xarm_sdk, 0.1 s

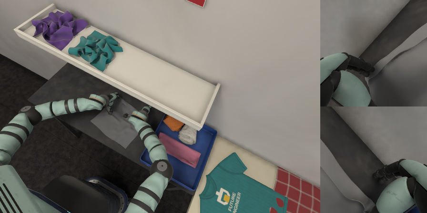R 656 -41 812, 5 0 -100, 100 0 5, 81, tips 13 -15 102, 18 86 105, 3 86 105. L 632 162 812, 6 0 -100, -100 0 -6, 81, tips 13 12 102, 18 -85 105, 3 -87 105. Base. Camera 268 -220 1776, 45 11 -89, 46 -88 12
right.set_servo_cartesian([656.3, -40.7, 811.6, 177.2, 0.0, 89.9])
right.set_gripper_position(850)
right.move_thumb(13.1, -14.9, 101.6)
right.move_index(18.0, 86.4, 105.0)
right.move_middle(3.0, 86.4, 105.3)
left.set_servo_cartesian([632.3, 162.3, 812.4, -176.8, 0.0, -89.8])
left.set_gripper_position(850)
left.move_thumb(13.1, 12.4, 102.3)
left.move_index(18.0, -85.5, 105.0)
left.move_middle(3.1, -87.0, 105.2)
base.move(0.0, 0.0, 0.0)

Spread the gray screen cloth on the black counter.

right.set_servo_cartesian([659.3, -40.4, 810.9, 176.8, -0.1, 89.9])
right.set_gripper_position(846)
right.move_thumb(13.0, -12.8, 102.6)
right.move_index(18.0, 88.2, 104.4)
right.move_middle(3.0, 89.3, 105.3)
left.set_servo_cartesian([635.0, 162.4, 811.5, -176.7, 0.0, -89.8])
left.move_thumb(13.1, 12.9, 102.0)
left.move_index(18.0, -89.3, 104.0)
left.move_middle(3.6, -91.6, 104.6)
base.move(0.1, 0.2, 0.0)
